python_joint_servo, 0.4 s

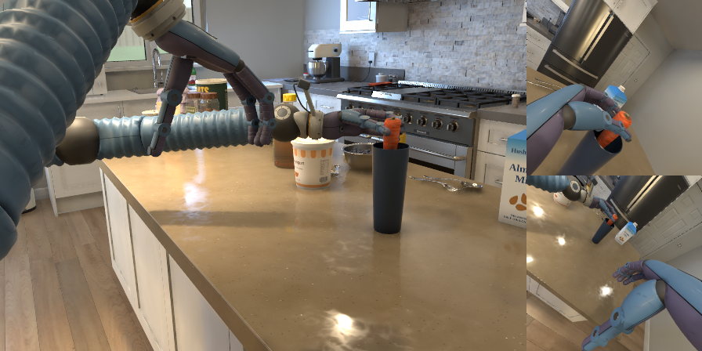R joints 95 65 -53 113 -103 98 -138, 650 -404 280, 0 0 -100, 100 0 0, 116, tips 15 -27 139, 23 111 142, 6 111 142, -11 111 137. L joints 93 -2 -77 33 121 -11 42, 1106 -243 220, 19 -98 -10, -98 -19 -4, 30, tips 14 -21 145, 23 -66 143, 6 -65 142, -11 -63 138. Torso joints 284. Camera 436 -966 403, 44 85 -28, 88 -47 -3
right.servo_j([1.663, 1.135, -0.928, 1.972, -1.798, 1.706, -2.407])
right.gripper.move(0.116)
right.move_thumb(0.015, -0.027, 0.139)
right.move_index(0.023, 0.111, 0.142)
right.move_middle(0.006, 0.111, 0.142)
right.move_ring(-0.011, 0.111, 0.137)
left.servo_j([1.630, -0.035, -1.351, 0.584, 2.114, -0.184, 0.729])
left.gripper.move(0.030)
left.move_thumb(0.014, -0.021, 0.145)
left.move_index(0.023, -0.066, 0.143)
left.move_middle(0.006, -0.065, 0.142)
left.move_ring(-0.011, -0.063, 0.138)
torso.move(0.284)

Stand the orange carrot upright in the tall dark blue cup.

left.servo_j([1.639, -0.024, -1.380, 0.606, 2.109, -0.171, 0.764])
left.gripper.move(0.015)
left.move_thumb(0.016, -0.047, 0.144)
left.move_index(0.021, -0.049, 0.137)
left.move_middle(0.006, -0.058, 0.139)
left.move_ring(-0.010, -0.060, 0.137)
